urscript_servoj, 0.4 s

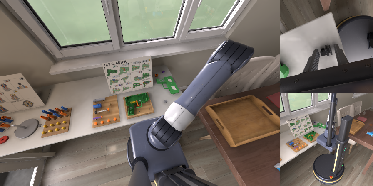R joints 57 53 106 -1 21 38, 260 -308 758, 0 -1 -100, -100 7 0, 40. Torso joints 507. Base. Head -13 58. Camera 8 136 1519, 52 -12 -85, -23 -97 0
servoj([0.9933, 0.9256, 1.8478, -0.0105, 0.3630, 0.6589])
rq_move(163)
set_torso([0.507])
set_base([0.000, 0.000, 0.0000])
set_head([-0.2284, 1.0115])

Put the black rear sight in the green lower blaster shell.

servoj([0.9950, 0.9215, 1.8484, -0.0010, 0.3635, 0.6470])
rq_move(216)
set_base([0.000, 0.000, 0.0001])
